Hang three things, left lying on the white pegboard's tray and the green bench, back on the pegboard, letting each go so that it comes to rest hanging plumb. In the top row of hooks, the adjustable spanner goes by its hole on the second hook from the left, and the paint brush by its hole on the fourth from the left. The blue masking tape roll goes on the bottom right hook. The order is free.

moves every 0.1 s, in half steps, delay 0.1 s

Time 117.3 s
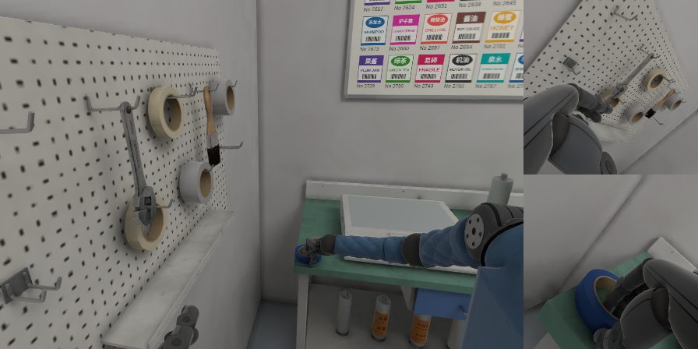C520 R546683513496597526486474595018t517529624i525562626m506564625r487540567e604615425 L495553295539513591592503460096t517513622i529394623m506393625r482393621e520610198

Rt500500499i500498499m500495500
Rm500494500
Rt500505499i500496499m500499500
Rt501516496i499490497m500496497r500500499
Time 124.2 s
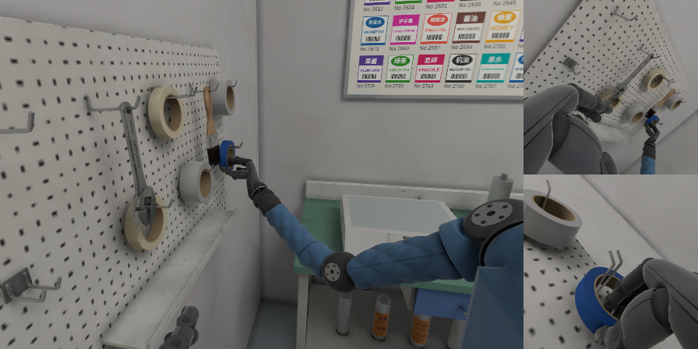C520 R467576495407490535536454581012t517530624i525559625m506560624r486543557e545610398 L495553295539513591592503460096t517513622i529394624m506393625r482393621e521610197

hold
R505498497
R507498497
hold
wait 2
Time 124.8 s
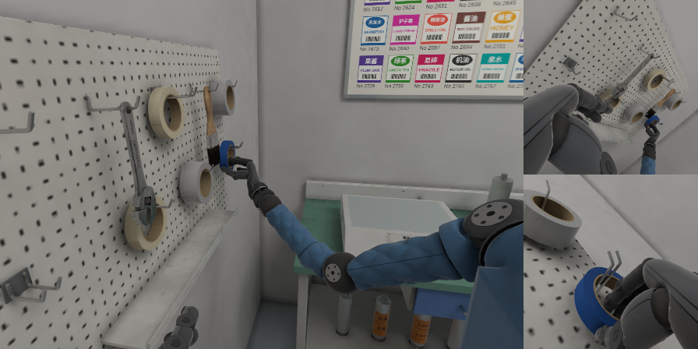C520 R468577495407490535536454581015t516529624i525560625m506561625r486543557e546611398 L495553295539513591592503460096t517513622i529394624m506393625r482393621e521610198

Rt502516495i499491497m500494497
Rt500499500i500499500m500499500
Ri500501500m500501500
Rt500499500i500501500m500501500
Rt500499500i500502500m500502500
Rt500498500i500502500m500503500
R502496498t500493499i501511499m500509499r500499504
Rt501492500i501513499m500511500r500499505
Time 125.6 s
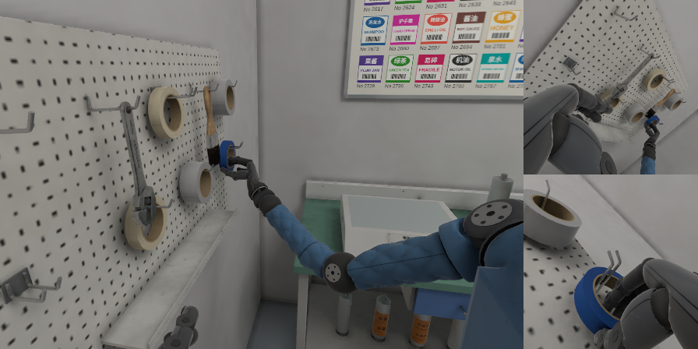C520 R468577495407490535536454581022t516526624i525564625m506565625r486543557e545611398 L495553295539513591592503460096t517513622i529394624m506393625r482393621e521610198

Ri501510499m500508500r500499505
Rt500497500i500504500r500499505
Rr500499505
Rr500499504
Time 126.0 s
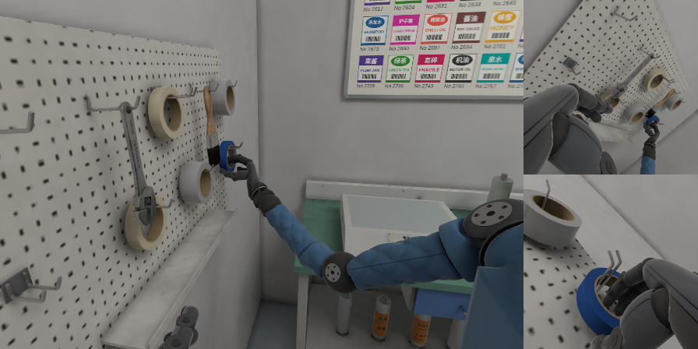C520 R467577495407490535536454581037t517520624i526574625m506573625r487541564e545611398 L495553295539513591592503460096t517513622i529394623m506393625r482393621e521610198

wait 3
Rr500500501
hold
hold
R515496497
R532496493
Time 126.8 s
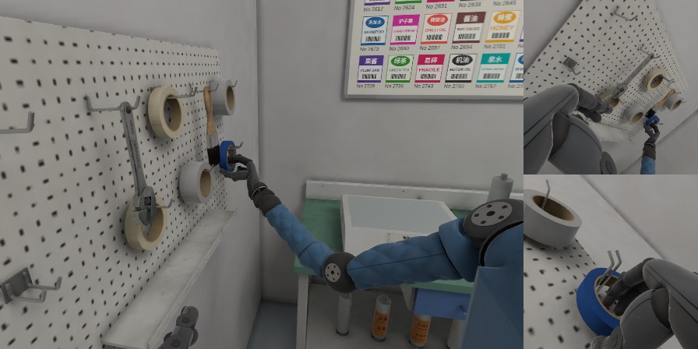C520 R468577495407490535536454581037t516520624i526574625m506573625r487541567e547612398 L495553295539513591592503460096t517513622i529394623m506393625r482393621e521610198

R555496489
R575496485
R584496481
R586496479
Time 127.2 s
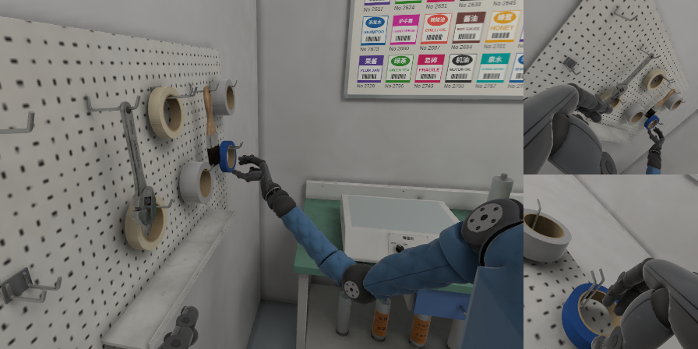C520 R483577492407490536536454581037t516520624i526574625m506573625r487541567e564625402 L495553295539513591592503460096t517513622i529394623m506393625r482393621e521610198

R577496482e590534521
R563496485e572522515
R541496490e543512507
R519496496e514504501
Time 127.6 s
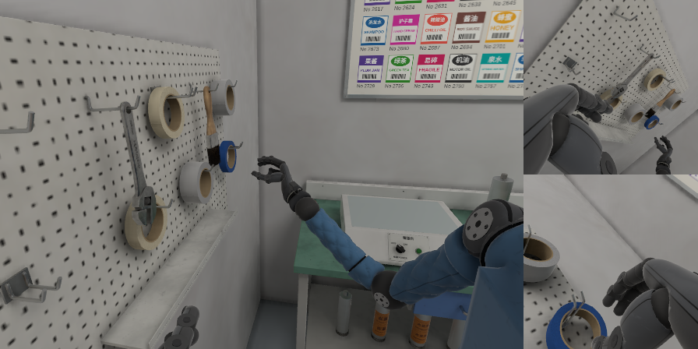C520 R497577489407490535536454581037t516520624i526574625m506573625r487541567e580630405 L495553295539513591592503460096t517513622i529394624m506393625r482393621e520610198

Re498502500
hold
hold
hold
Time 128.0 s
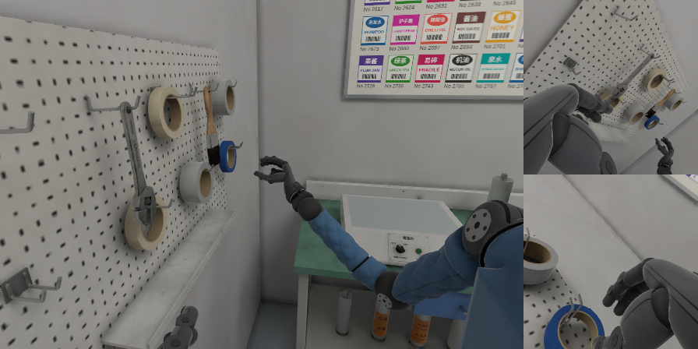C520 R497577489407490535536454581037t516520624i526574625m506573625r487541567e581631405 L495553295539513591592503460096t517513622i529394623m506393625r482393621e520610198

hold
hold
hold
hold
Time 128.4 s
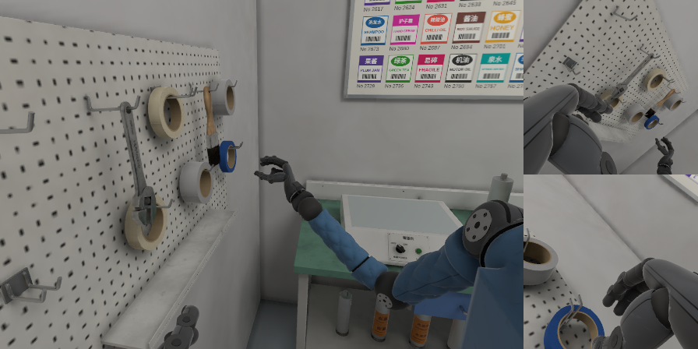C520 R497577489407490535536454581037t516520624i526574625m506573625r487541567e581631405 L495553295539513591592503460096t517513622i529394623m506393625r482393621e520610198

hold
hold
hold
hold
